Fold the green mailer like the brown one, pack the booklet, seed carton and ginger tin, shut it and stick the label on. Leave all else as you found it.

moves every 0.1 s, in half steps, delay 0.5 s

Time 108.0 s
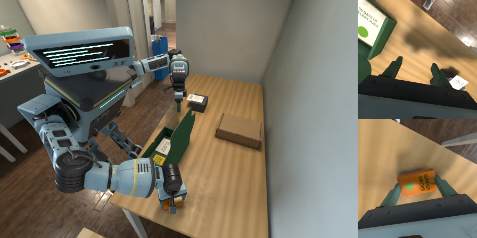C542 R492695325499600500405499470085e420613315 L498660454500600500502500600075e491611531

R500500502 L500500502
hold
hold
hold
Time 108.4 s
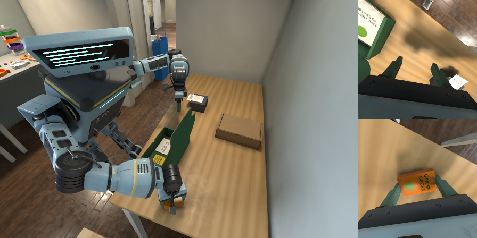C542 R492695325499600500405499470085e420613315 L498660454500600500502500600075e491611530

R500470490
R495440481500502500500
R469420471500508500500 L500500500
R438420470500514500500
R416426494500522500500
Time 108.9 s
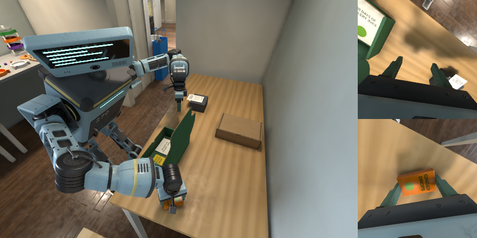C542 R492695325499600500405499470085e420613315 L498660454500600500502500600075e491611531

R405442524500528502500
R400458545500530502500e422458470
R402470559502532502500e429466477
R420480582502532502500e458472491
